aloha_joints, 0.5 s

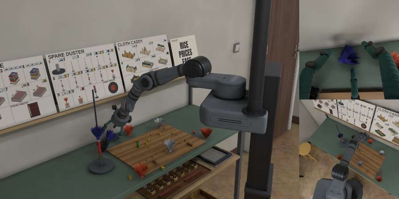R joints 7 4 102 42 72 -6 87, 817 -160 46, 58 -19 -79, 10 -95 30, 98. Torso joints 986. Base. Camera -136 1270 888, 40 -85 -35, -91 -41 -4
[0.121, 0.072, 1.781, 0.737, 1.257, -0.097, 1.520, 0.77, 0.986, 0.000, 0.000, 0.000]

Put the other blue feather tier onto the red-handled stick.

[0.365, -0.273, 1.681, 0.963, 0.856, -0.236, 2.089, 0.77, 0.986, 0.000, 0.000, 0.000]
